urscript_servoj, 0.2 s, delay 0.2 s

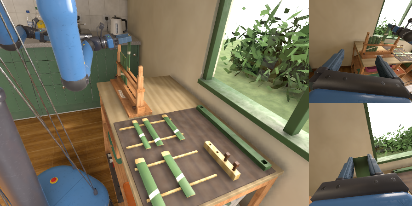R joints -35 4 103 -95 -74 -101, 551 -144 377, 74 -65 17, -65 -76 -7, 42. L joints 50 25 71 83 -107 94, 527 418 294, 54 -83 -14, -84 -55 0, 94. Torso joints 779. Base. Camera -319 -737 589, 78 35 -52, 45 -89 7
servoj([-0.6157, 0.0620, 1.8046, -1.6649, -1.2988, -1.7678]) # right
rq_move(142) # right
servoj([0.8702, 0.4381, 1.2353, 1.4520, -1.8751, 1.6352]) # left
rq_move(0) # left
set_torso([0.779])
set_base([0.000, 0.000, 0.0000])

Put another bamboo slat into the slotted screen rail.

servoj([-0.6248, 0.0546, 1.8013, -1.6755, -1.2840, -1.7698]) # right
rq_move(169) # right
set_base([0.000, 0.000, 0.0003])
